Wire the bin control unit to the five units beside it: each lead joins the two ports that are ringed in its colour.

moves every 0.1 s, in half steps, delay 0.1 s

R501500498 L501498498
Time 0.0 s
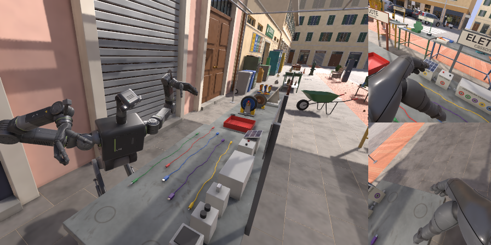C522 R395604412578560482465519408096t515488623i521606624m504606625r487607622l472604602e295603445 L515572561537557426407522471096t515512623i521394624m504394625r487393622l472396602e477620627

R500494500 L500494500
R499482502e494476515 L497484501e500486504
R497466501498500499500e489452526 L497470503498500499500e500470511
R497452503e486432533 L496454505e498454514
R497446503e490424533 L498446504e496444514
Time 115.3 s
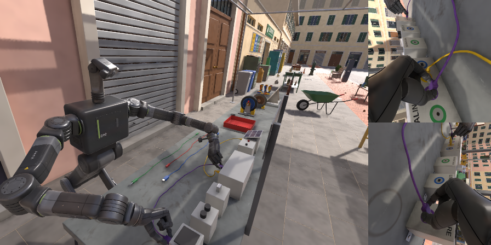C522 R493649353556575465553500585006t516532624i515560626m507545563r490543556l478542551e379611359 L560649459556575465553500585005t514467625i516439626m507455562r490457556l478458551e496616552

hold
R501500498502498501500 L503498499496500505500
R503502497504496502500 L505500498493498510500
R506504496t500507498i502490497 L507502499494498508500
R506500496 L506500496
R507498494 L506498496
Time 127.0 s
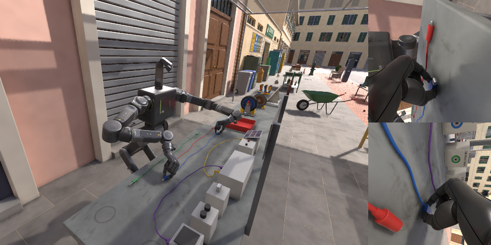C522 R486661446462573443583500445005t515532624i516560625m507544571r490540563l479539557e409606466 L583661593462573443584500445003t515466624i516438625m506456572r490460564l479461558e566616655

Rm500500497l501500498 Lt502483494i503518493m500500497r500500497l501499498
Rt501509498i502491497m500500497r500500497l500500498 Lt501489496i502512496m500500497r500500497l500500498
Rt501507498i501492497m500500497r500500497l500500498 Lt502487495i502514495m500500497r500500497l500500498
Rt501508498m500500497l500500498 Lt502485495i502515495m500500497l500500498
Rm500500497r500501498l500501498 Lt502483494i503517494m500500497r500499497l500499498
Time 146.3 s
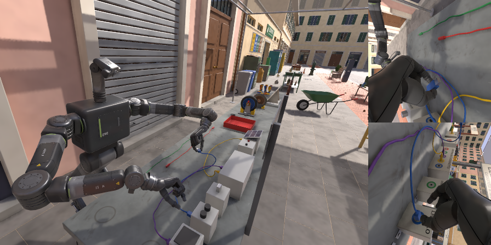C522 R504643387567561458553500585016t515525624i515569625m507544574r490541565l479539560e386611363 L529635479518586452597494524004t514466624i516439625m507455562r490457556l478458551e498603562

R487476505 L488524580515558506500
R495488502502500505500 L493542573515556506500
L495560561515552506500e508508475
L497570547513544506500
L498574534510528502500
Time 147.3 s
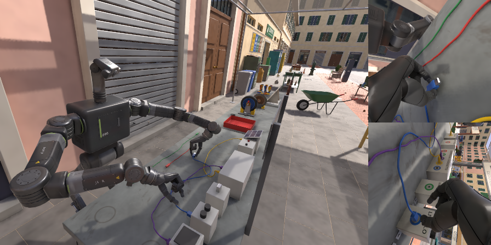C522 R502639388563567461553500585016t515525624i515569625m507544574r490541566l479539560e386607362 L527660502488592463595500469005t514467624i516438625m507455562r490457556l478458551e498610558

Lt500501500i500499500
Lt500501500i500499500
Lt500502500i500498500
Lt500506500i500494500m500500502r500501501l500501501
Lt501506500m500501506r500501502l500500503
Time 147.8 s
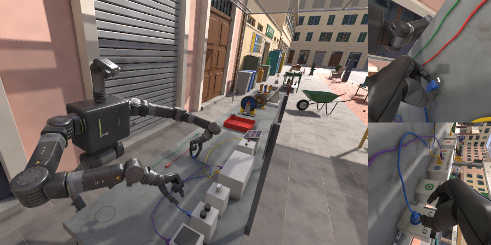C522 R502639388563567461553500585016t515525624i515569625m507544574r490541566l479539560e386607362 L527660502488592463595500470011t514470624i516434625m507455563r490457556l478458551e498610558

Lt501505500r500502506l500501504
Lm500500506r500501504l501503504
Lm500500506r500501506l501502505
Lr500501505
Lm500501503r500501503
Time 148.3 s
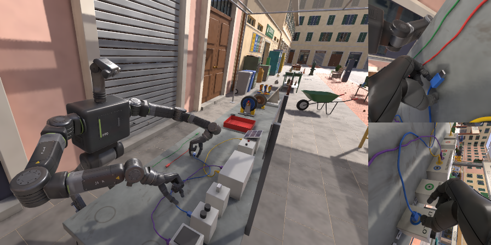C522 R502639388563567461553500585016t515525624i515569625m507544574r490541566l479539560e386607362 L527660502488592463595500470017t515475624i516431625m507456572r490459564l479461558e498610558

Lr500500502l500500502
L498494499r500500501
L498478499
L498460499m499500501
L496448500
L496450500
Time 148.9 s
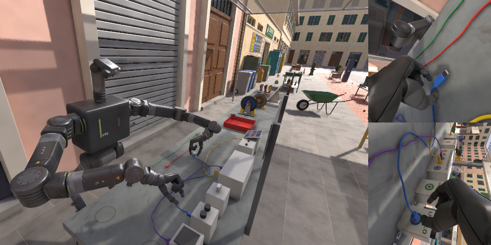C522 R502639388563567461553500585016t515525624i515569625m507544574r490541566l479539560e386607362 L527657502488592463595500470016t515475624i516431625m506457574r490460566l478461560e498609558

L497468501i499500500e502484501
hold
L498496499
hold
hold
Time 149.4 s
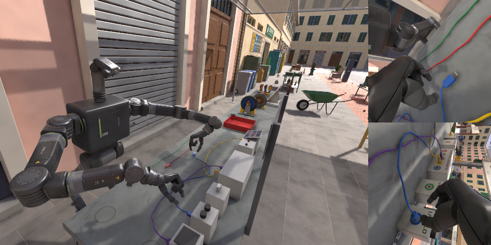C522 R502639388563567461553500585016t515525624i515569625m507544574r490541566l479539560e386607363 L527650502488592463595500470017t515475624i515430625m506457574r490460566l478461560e499606559

hold
L496496500498480499500t500502500i500499500
L493494501496460498500
L492492503496450498500
L490490502494450498500
L491492501494450498500
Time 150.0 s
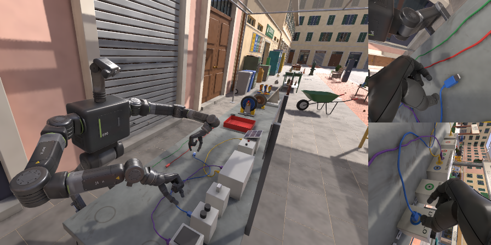C522 R502639388563567461553500585016t515525624i515569625m507544574r490541566l479539560e386607363 L526650502498592460600499491019t515477624i515430625m506457574r490460566l478461560e496606566

L491492501496450498500
L492492499496448498500
L492492499497450497500e467480556
L492494499494450498500
L492492499494450498500
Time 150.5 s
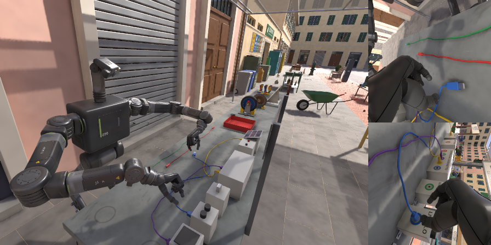C522 R502639388563567461553500585016t515525624i515569625m507544574r490541566l479539560e387607362 L525648502520590461592497539019t515477624i515429625m506457574r490460566l478461560e487602583

R496496498 L492492499494450498500
L492492499495450496500
L492492499496450498500
L493492497496450498500
L494494498494450498500
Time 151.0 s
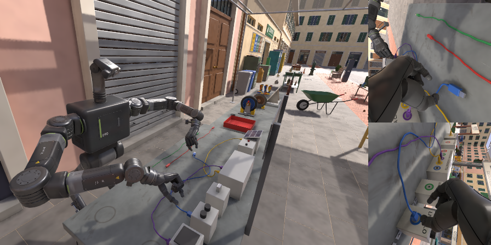C522 R502639388563567461553500585016t515525624i515569625m507544574r490541566l479539560e386607362 L525647502536588470569497572019t515477624i515429625m506457574r490460566l478461560e479599592

L493494497495450496500
L493492497497450497500
L493492497496450498500
L495496496499450497500
L496500494502450494500
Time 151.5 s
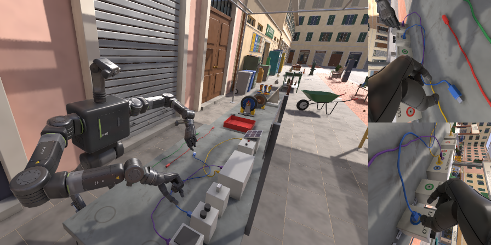C522 R502639388563567461553500585016t515525624i515569625m507544574r490541566l479539560e386607362 L524646502548587487527499596019t515477624i515429625m506457574r490460566l478461560e473594598

L498502495503450493500
L500504496503448493500
L501504494503448493500
L501502494504448491500
L502502494504448491500
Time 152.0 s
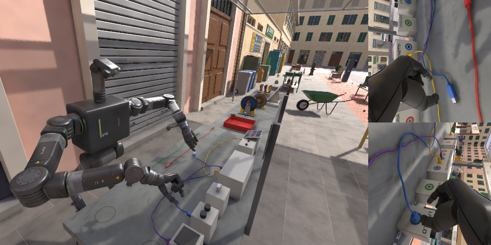C522 R502639388563567461553500585016t515525624i515569625m507544574r490541566l479539560e386607362 L524647502553584513483496598019t515477624i515429625m506457574r490460566l478461560e477598593

L502502494504448491500e542530453
L502502494503450493500
L502500494503450493500
L502504496505450493500
L502504496506450492500
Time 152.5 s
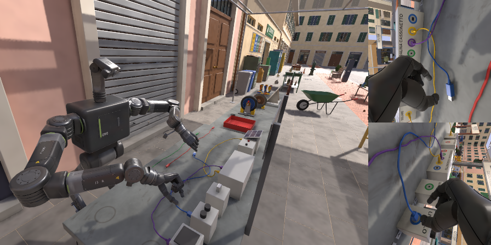C522 R502639388563567461553500585016t515525624i515569625m507544574r490541566l479539560e386607362 L525648501547580538441496581019t515477624i515429625m506457574r490460566l478461560e488607580

L502504496506450492500
L502504496505448493500
L503504497505450493500
L503504497505450493500e526514429
L502504496505456493500e534464436
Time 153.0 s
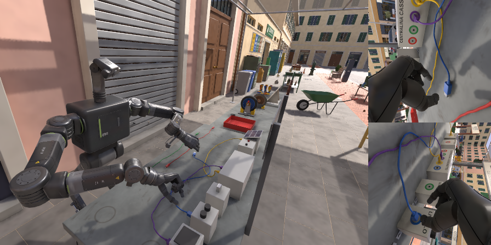C522 R502639388563567461553500585016t515525624i515569625m507544574r490541566l479539560e386607362 L526650501530576559412497548019t515477624i515429625m506457574r490460566l478461560e496615561

L502500496504462495500e540412443
L504498502502468494500e531404453
L503498503502480496500
hold
L497500503
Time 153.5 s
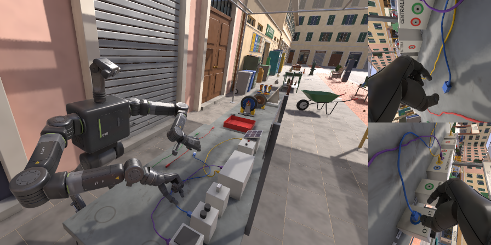C522 R502639387563567461553500585016t515525624i515569625m507544574r490541566l479539560e386607362 L526650501516573567403501522019t515477624i515429625m506457574r490460566l478461560e501600552

hold
L497498501500500500500
hold
L499504502t501498500i500502500e501496498
L501522509t501496500i501504500m500500499l501500499
L502536516t500500501i499500500m500499500l501500500
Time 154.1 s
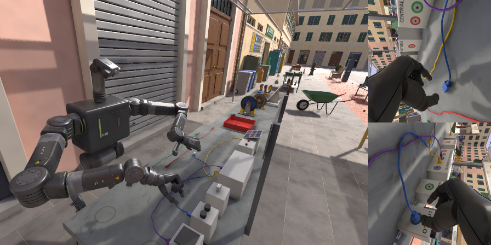C522 R502639387563567461553500585016t515525624i515569625m507544574r490541566l479539560e386607362 L526651502516573567403500522018t515476624i515430625m506457574r490460566l478461560e501600552

L501540518500498500500t500499500i500502500
L501534513i499500500
L501526507t500499500i500501500
L500518504
hold
